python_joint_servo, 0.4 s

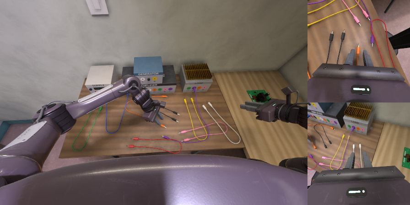R joints 39 120 -82 120 -2 18 76, 384 -456 988, 65 30 -70, 42 -91 0, 24. L joints 52 21 -73 85 -73 -8 25, 387 -56 848, -24 -44 -86, -88 47 0, 26. Torso joints 779. Base. Camera 123 -6 1475, 53 -3 -85, -6 -100 0
right.servo_j([0.684, 2.099, -1.434, 2.087, -0.027, 0.317, 1.326])
right.gripper.move(0.024)
left.servo_j([0.904, 0.361, -1.268, 1.485, -1.279, -0.146, 0.428])
left.gripper.move(0.026)
torso.move(0.779)
base.move(0.000, 0.000, 0.000)

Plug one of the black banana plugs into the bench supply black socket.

right.servo_j([0.684, 2.097, -1.436, 2.085, -0.026, 0.316, 1.325])
left.servo_j([0.956, 0.360, -1.301, 1.499, -1.280, -0.106, 0.459])
torso.move(0.780)
